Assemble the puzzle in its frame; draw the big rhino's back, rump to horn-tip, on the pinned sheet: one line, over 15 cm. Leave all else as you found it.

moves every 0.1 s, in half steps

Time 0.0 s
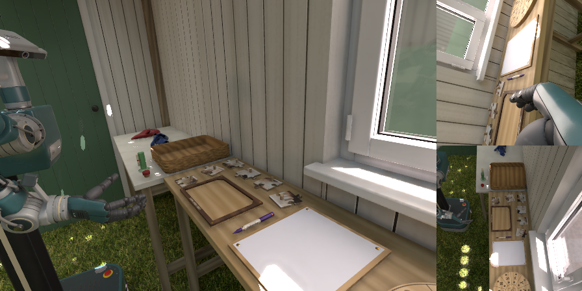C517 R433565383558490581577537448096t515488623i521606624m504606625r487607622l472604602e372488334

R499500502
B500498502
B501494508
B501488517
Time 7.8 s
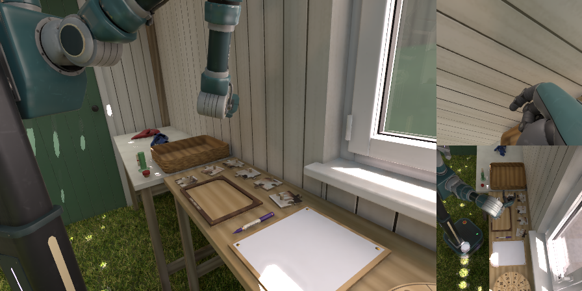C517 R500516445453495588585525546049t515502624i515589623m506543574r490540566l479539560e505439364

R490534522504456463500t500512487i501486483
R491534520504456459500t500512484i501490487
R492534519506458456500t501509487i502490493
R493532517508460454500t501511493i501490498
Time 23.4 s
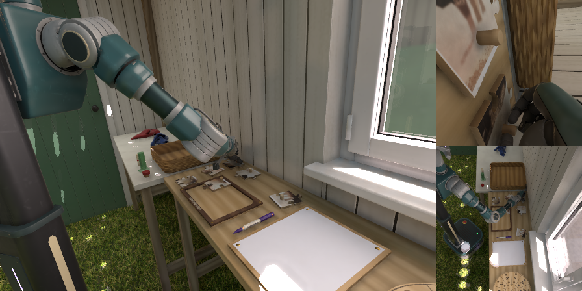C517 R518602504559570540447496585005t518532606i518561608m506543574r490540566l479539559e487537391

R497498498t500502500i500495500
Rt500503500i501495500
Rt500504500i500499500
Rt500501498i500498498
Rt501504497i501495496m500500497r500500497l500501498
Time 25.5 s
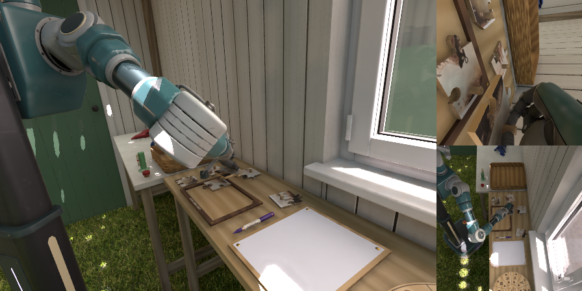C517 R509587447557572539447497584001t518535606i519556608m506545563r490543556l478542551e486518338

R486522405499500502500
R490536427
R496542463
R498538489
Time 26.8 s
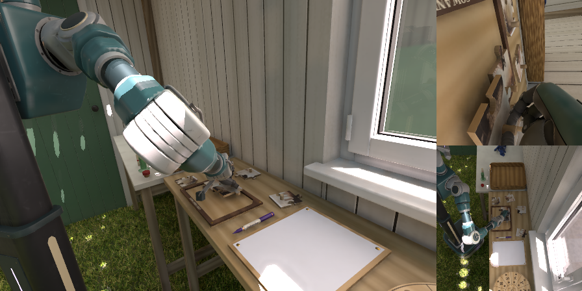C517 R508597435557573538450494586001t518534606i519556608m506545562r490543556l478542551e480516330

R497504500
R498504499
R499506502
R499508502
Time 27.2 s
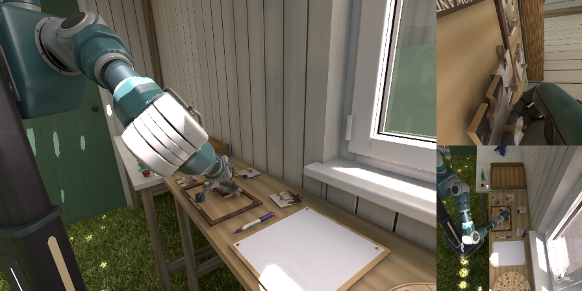C517 R508599435557573539450493586001t518534606i519556608m506545562r490543556l478542551e479517330

R499508502
R497508500
R497508500
R498508499
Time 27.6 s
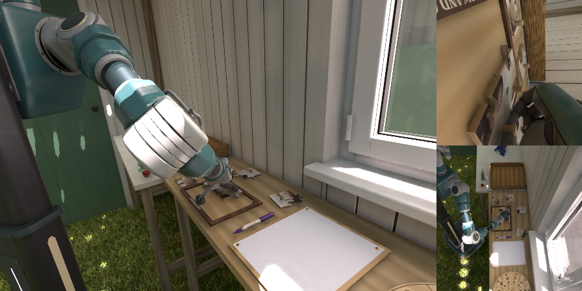C517 R507600435557573539450493586001t518534606i519556608m506545562r490543556l478542551e479518331

hold
hold
R499500502
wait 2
R497500500t501504498i500496498
Rt500501500i500499500
Rt500499500i500501500
R497496500t500498500i500502500
R497482500t500497500
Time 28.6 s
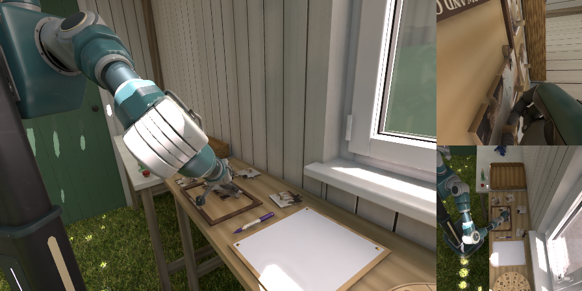C517 R507601435557573539450493586003t518533606i519558608m506545562r490543556l478542551e479519331

R499460502498496499500t500497500i500502500
R499440504500480497500t499493500i499508500m500499504r500498502l500499501
R495434514500464497500t500495500i499509500m500499506r500498506l501498505
R485450539500454500500t500498500i499506500r500500505l500499504
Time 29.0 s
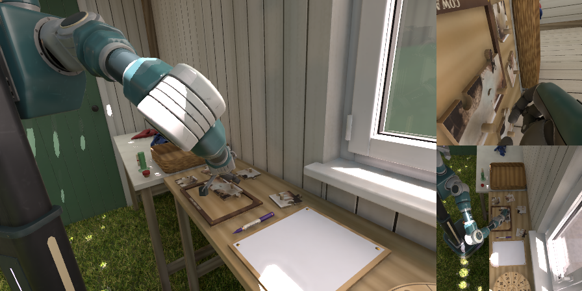C517 R507590436553572545440494579013t517527606i518565608m506544566r490541558l478541553e490505332

R474472562500452500500m500500506r500500503l501498504e615402615
R474488562500458500500m500500505r500500502l501498503e586432614
R480496550498468499500m500499505r500500502l501499503
R483498539500472500500r500500503
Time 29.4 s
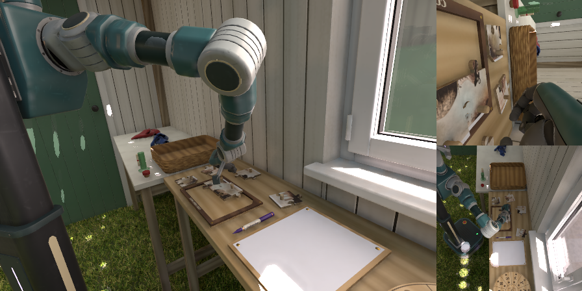C517 R502587448537572558419494559013t517527606i518567608m506544573r490541563l479538558e507491352

R486498537501474498500
R487496540501472498500r500500502l500500501
R483498542500472500500l500500501
R482498543500470500500r500499501e502528528
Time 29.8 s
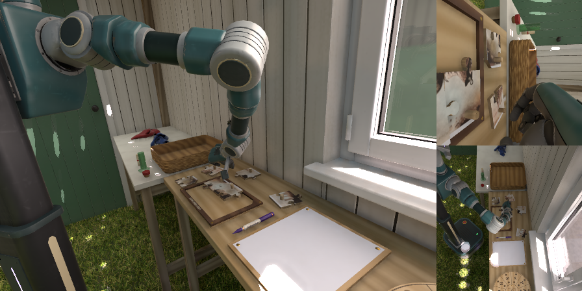C517 R500586457526571565409495542012t517527606i518567608m506543574r490541565l479539559e511491362

R478498553501464498500r500499501e497544532
R474498565501456498500
R471498577501450498500
R471500580500448497500
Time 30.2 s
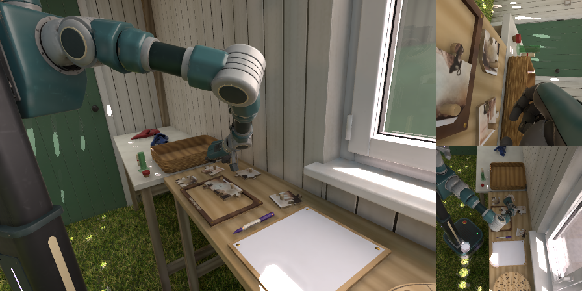C517 R495586469507571570401495514012t517528606i518567608m506543574r490540566l479539559e510501371

R473498581500448497500
R473500581500448497500
R475514570501452498500
R480534557501454498500
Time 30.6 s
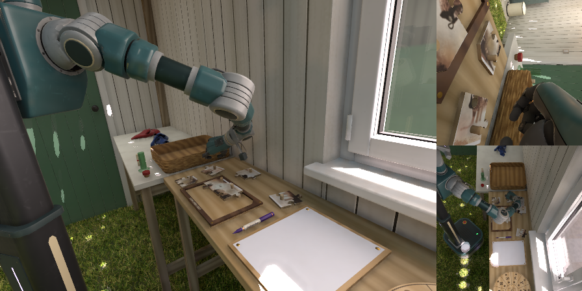C517 R489588486482571568402496479012t517528606i518567608m506543574r490540566l479539559e506513392

R487544532501468498500
R492540514501482498500
R497528500
hold
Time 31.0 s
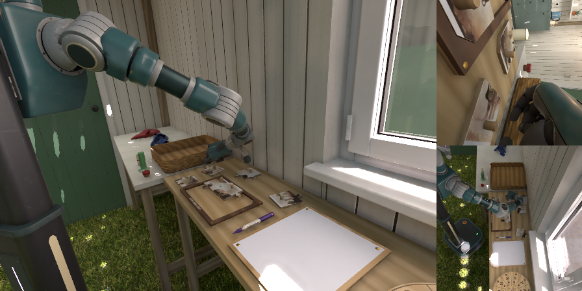C517 R487596490472571565407497463012t517528606i518567608m506543574r490540566l479539559e500519405

hold
R497498498
hold
hold
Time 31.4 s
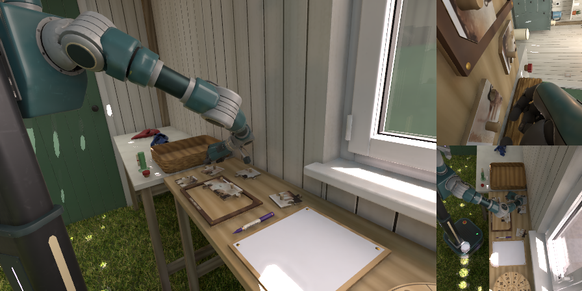C517 R487596490472571565407497463012t517528606i518567608m506543574r490540566l479539559e500519405

R498510499498500499500
R498524496496500499500t500501500i500498500
R498530496t500505500i500495500
R500526497i500495500
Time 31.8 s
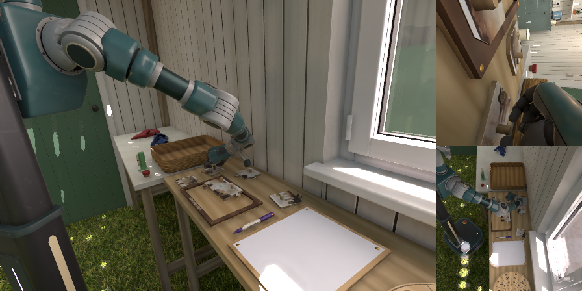C517 R487601489472572563407496463008t517530606i518564608m506543574r490540566l479539559e498521407

R497516498i501494500
Ri501494500
Rt500501500i501494500
Rt500502500i500494500
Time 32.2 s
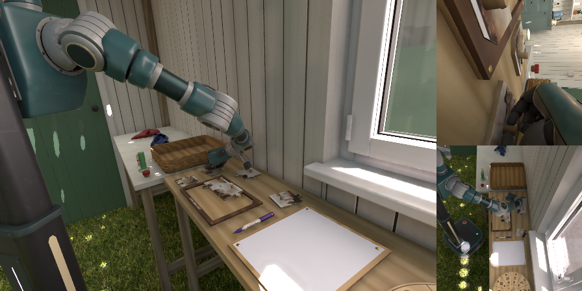C517 R487602489472572563407496463003t517533607i519557609m506543574r490540566l479539559e497522408

R498498499i500499499
Rt500501499i500498498
Rt501504497i501495496m500500497r500500497l500501498
Rt501506496i501493496l501500497
Rt501503498i501496498m500500497r500500497l501500497
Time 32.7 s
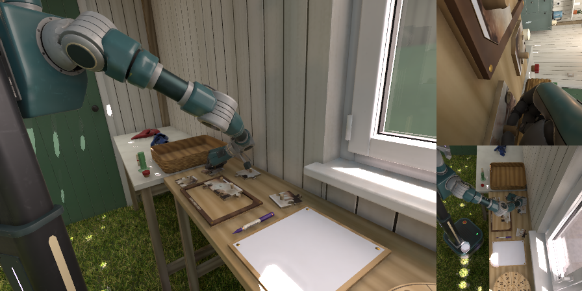C517 R487602489472572563407496463000t518534605i519556607m506543571r490540563l479539557e497522408

R497482498500502500500t500501499i500498499m500500497r500500497l501500498
R497464498500506500500m500500497r500500497l500500498
R498452496500520500500m500500497r500500497l500500498
R493454495500538500500m500500497r500501498l500501498
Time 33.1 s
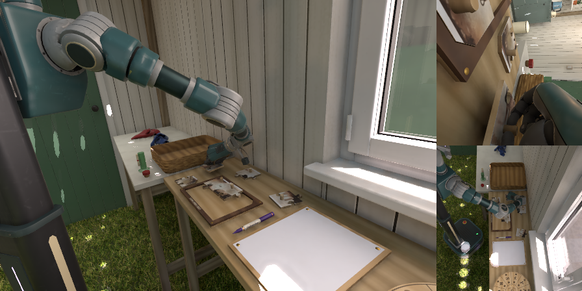C517 R487596489478572565404496472001t518534605i518557608m506543568r490540560l479539555e501519403

R490456490500554500500i501496498r500501498l500501498
R488456486502560501500t500502499i501495498m500501497
R484464477502560501500i501495497r500501498l500501498
R483472469502560501500t500503498i501494497m500501498
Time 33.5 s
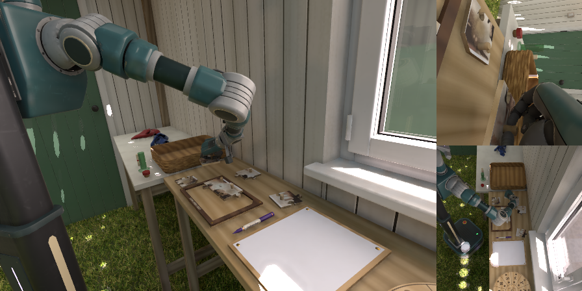C517 R486588487507572569401497513001t518534606i519556608m507544565r490541558l479541552e507511385

R482484463502560501500t500504498m500501498r499501498
R480492462500560500500t500505497i501493496l500501499
R479496463500560500500r499501499
R481496465500560500500t500506497i502491496
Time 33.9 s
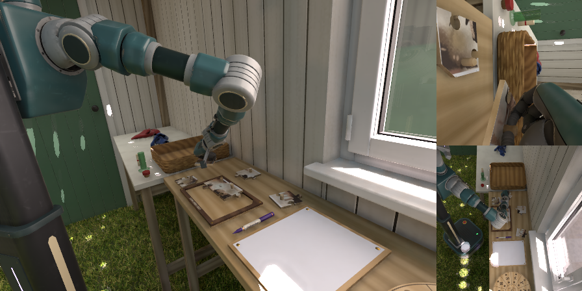C517 R484587479534572560415496552001t518535605i519556608m507545563r490542557l478542551e510503377

R481498465500562500500r500501499
R482498463500562500500
R481500460500560500500
R485500462501560498500
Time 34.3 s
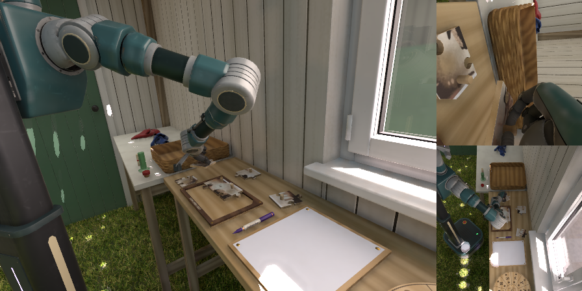C517 R481587471556572541444496583001t518534606i520556608m507545563r490543556l478542551e510505376

R485500465500560497500
R485498465498562499500
R487498466498562499500
R487498466500560497500
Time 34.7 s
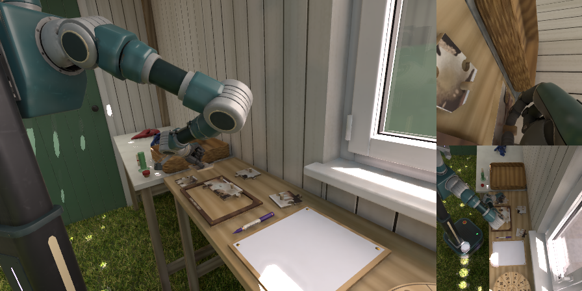C517 R479587462568572514483497599001t518534606i520556608m507545563r490543556l478542551e505515378

R487500466500560497500
R486500468501562498500
R487500469501562498500
R490498469500562497500
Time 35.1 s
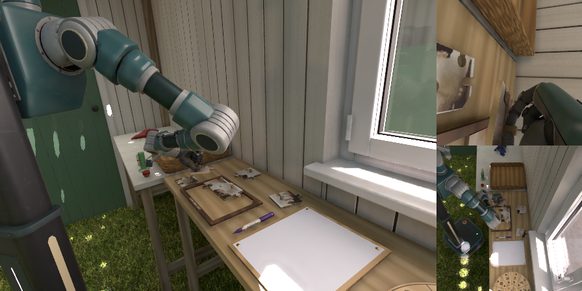C517 R476587455568572485525496597001t518534606i520556608m507545563r490543556l478542551e496529381

R491498467498560499500e454550524
R491500467498560499500e455546522
R491498472500556497500e451544514
R492498477501550498500e416566478
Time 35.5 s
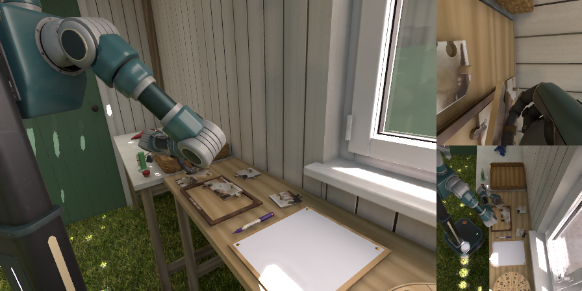C517 R474587447557572460561497579001t518534606i520556608m507545563r490543556l478542551e486538385

R493498478501546498500e374584446
R495500469500550500500e336588442
R498500464498556499500e322572461
R499504463500560497500e327552489
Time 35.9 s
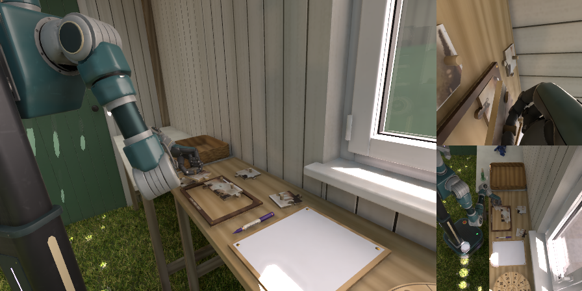C517 R472587441537573442585498552001t518534606i520556608m507545563r490543556l478542551e457555376

R499510463498560496500e347532513
R498518467498558496500e375516529
R498526474498554499500e401506541
R500534486498538499500e438502533
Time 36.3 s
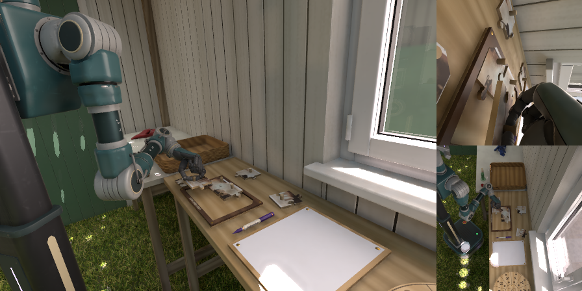C517 R471591434512572431599498515001t518534606i520556608m507545563r490543556l478542551e430559380

R499536494500518497500
R501528498
R498518499e510500500
R498510499500500500500e513500499
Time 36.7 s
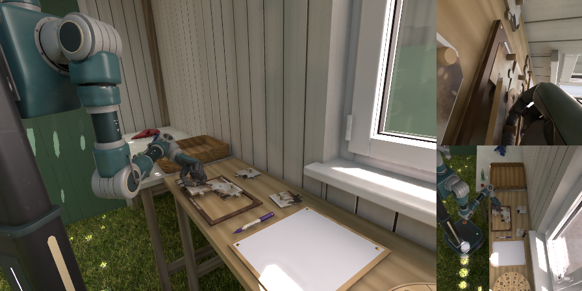C517 R471596434510571431599497511001t518534606i520556608m507545563r490543556l478542551e427559383

Re509500501
hold
hold
R496498499499500494500
R493502503496496485500
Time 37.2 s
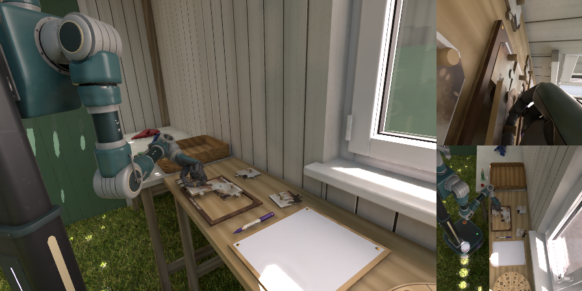C517 R471596434511571430599496511001t518534606i520556608m507545563r490543556l478542551e428559383

R492504504495496482500
R495504504
R497504500
R498504499t501507497
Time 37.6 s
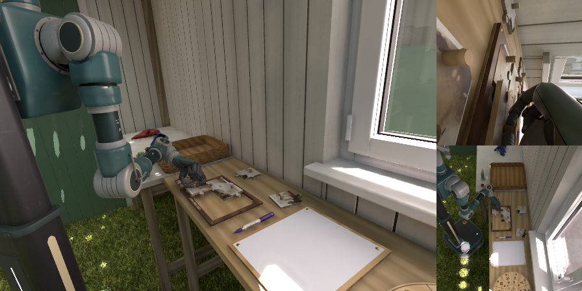C517 R470597435517568429598488513001t518534606i520556608m507545563r490543556l478542551e428559383

R498506499
R498506499
R498508499t501506497i500493495
R498508499t501503498i500495497
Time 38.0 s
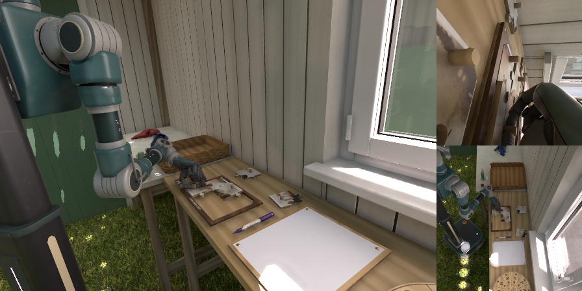C517 R470599435517568429599489513001t518534606i519556608m507545563r490543556l478542551e428559384

R498508499t501502499i500496498m500500501
R498506499r500500501l501499501
R498506499m500499502
hold
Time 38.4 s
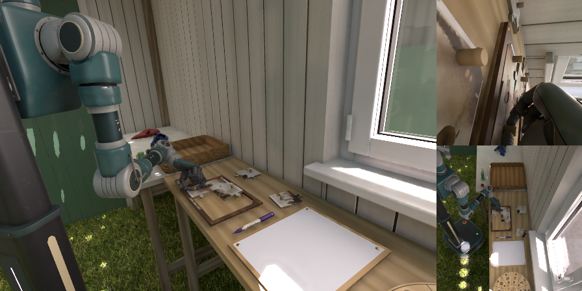C517 R471600435517569429598489513001t518534606i519556608m507545564r490542557l479541552e428559384

hold
Rt501503499i501495497
Rt501504498i501494496m500501499
R497500500498500499500t501502499i501497498m500500499
Rt500501500i500499500m500499500
Rt500499500i500501500m500499501
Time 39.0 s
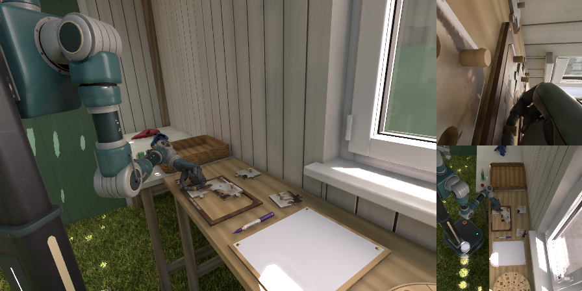C517 R470601435517568429598489513002t517534606i519557609m507544565r490542557l479541552e428559384

Rt500498500i499502500
Rt501497501i500502500
Rt501496501i500503500
R498490499t500491501i499509500m500500503r500499502l500499502
R497472498t500491501i499508499m500500506r500497503
R501452496501492498500t500494500m500500506r500498506l500499505
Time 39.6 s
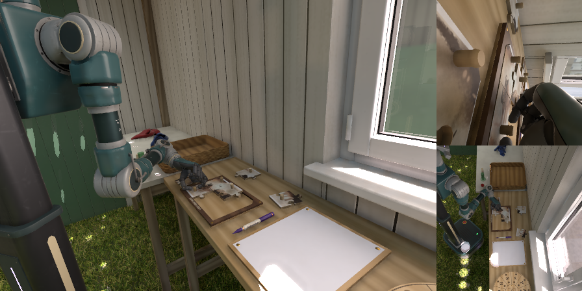C517 R470598435517568429598489513014t518525607i518565608m507544568r490541559l478540553e428559384

R505440496501480498500t500501499m500500506r500499505
R519442494500470500500r500500504
R538456495500466500500t500503500r500500502l500500502
R556476493500464500500r500500502
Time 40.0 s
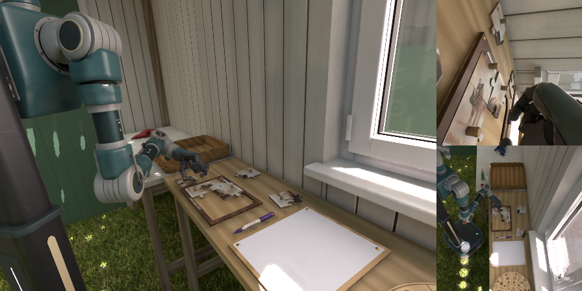C517 R475588434530569434595488530014t518526606i517567608m507543574r490540564l478540558e433559376

R565490494501464498500e563488444
R568496494501462498500m500500501l501500501
R568498494501462498500r500500501
R568498494500464500500
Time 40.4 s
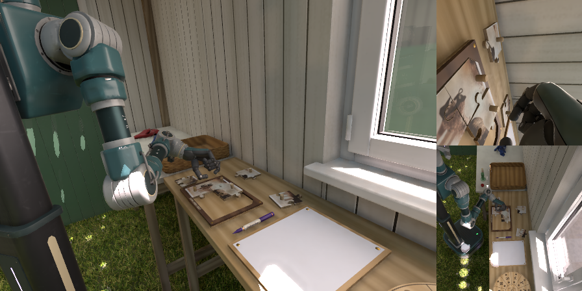C517 R490586434546568444583488554013t518527607i517567608m507543574r490540566l479540559e445555364

R571498493500464500500l500499501
R568504494503464500500
R561514494503466500500
R545522495502472501500
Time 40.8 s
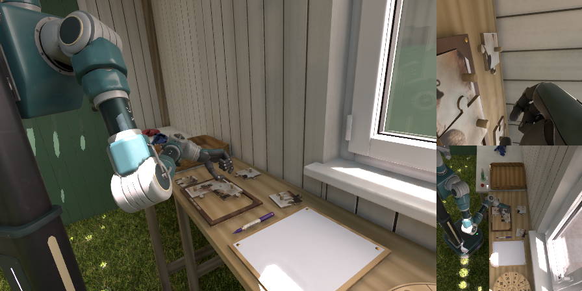C517 R504588433558569457568488572013t517527607i517567608m507543574r490540566l478539560e457548353

R524530497500484500500e529478479
R508530499
R500518500501498498500
hold
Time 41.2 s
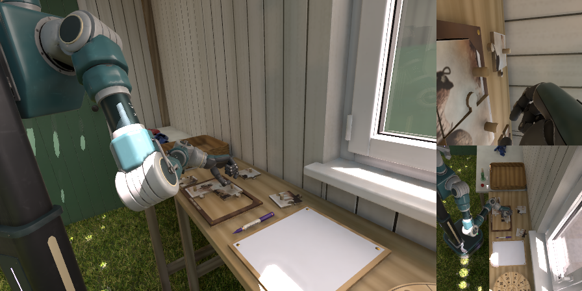C517 R508593432561569461562488577013t517527607i517567608m507543574r490540566l478539560e461546350

hold
R496514502
R495528504t500503500i500497500
R495532504t500505500i500495500
